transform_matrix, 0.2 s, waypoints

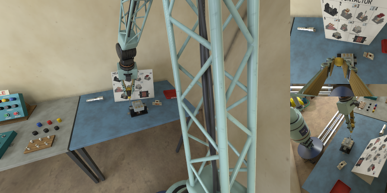R 744 65 246, 27 -2 -96, -15 -99 -2, 31. Base. Head -20 38. Camera 61 180 725, 74 -27 -61, -34 -94 0
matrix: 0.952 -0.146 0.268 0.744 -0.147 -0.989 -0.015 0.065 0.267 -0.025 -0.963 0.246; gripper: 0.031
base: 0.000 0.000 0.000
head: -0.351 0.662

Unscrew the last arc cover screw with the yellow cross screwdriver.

matrix: 0.904 -0.340 0.260 0.745 -0.334 -0.940 -0.069 0.066 0.267 -0.025 -0.963 0.246; gripper: 0.000
head: -0.362 0.662
